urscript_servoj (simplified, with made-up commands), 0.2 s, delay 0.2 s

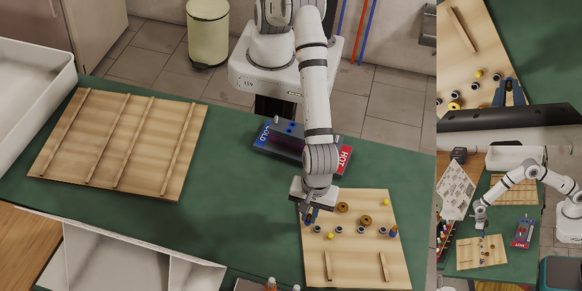R joints -23 48 80 1 52 25, 646 256 45, 0 1 -100, -3 -100 -1, 12. Torso joints 536. Base. Camera 1456 284 1156, -64 -22 -74, -32 95 0
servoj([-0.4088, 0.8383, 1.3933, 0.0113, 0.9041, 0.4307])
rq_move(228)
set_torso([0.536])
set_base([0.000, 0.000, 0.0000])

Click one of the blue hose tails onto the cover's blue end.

servoj([-0.4079, 0.7216, 1.4833, 0.0110, 0.9303, 0.4302])
rq_move(255)
